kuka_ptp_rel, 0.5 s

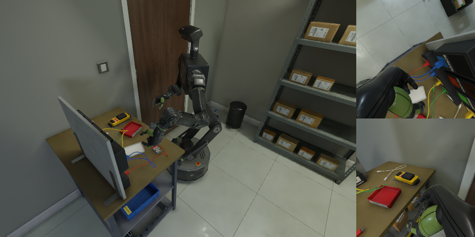R joints 10 5 -72 126 -37 -93 109, 322 95 121, 38 59 -71, 85 -53 0, 19, tips 15 23 124, 15 71 125, 6 43 74, -10 41 66, -21 39 59. L joints 7 63 41 79 70 -102 108, 407 622 277, 74 -53 -42, 14 -49 86, 18, tips 15 -24 124, 15 -70 126, 6 -44 74, -10 -41 66, -22 -39 60. Torso joints 458. Base. Camera 336 1299 909, -13 -79 -60, -99 14 3

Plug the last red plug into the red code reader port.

R: PTP_REL {A1 -0.01, A2 0.00, A3 -0.01, A4 -0.05, A5 -0.01, A6 0.04, A7 0.03}
R: GRIP(18.5)
L: PTP_REL {A1 -11.12, A2 -0.80, A3 5.63, A4 13.24, A5 0.50, A6 0.68, A7 -10.22}
